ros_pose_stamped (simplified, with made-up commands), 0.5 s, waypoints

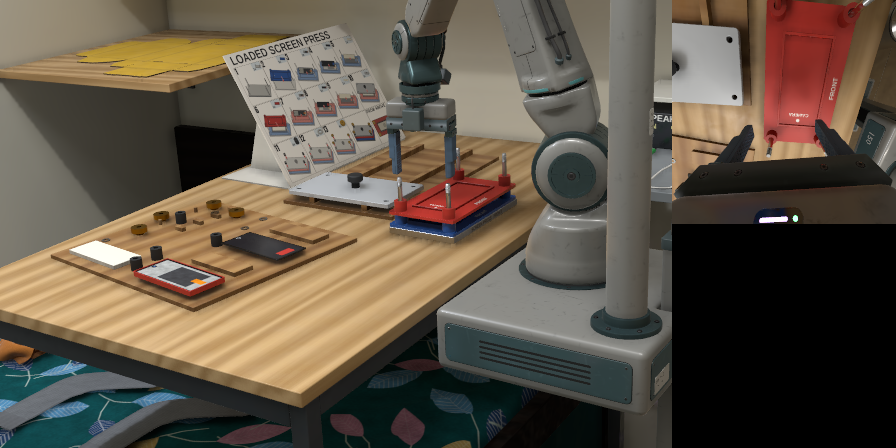R 404 -136 947, 0 0 -100, -99 -17 0, 88. Base. Camera -539 1342 1461, 58 -75 -33, -80 -59 -7
pose: {position: {x: 0.4043, y: -0.1364, z: 0.9474}, orientation: {x: -0.765, y: 0.644, z: 0.000, w: 0.002}}
gripper: {position: 0.0878}
base: {forward: 0.0000, left: 0.0000, turn_left: 0.000}

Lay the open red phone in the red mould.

pose: {position: {x: 0.4772, y: 0.0154, z: 0.9612}, orientation: {x: -0.891, y: 0.453, z: 0.003, w: 0.000}}
gripper: {position: 0.0788}
base: {forward: 0.0001, left: 0.0000, turn_left: 0.000}
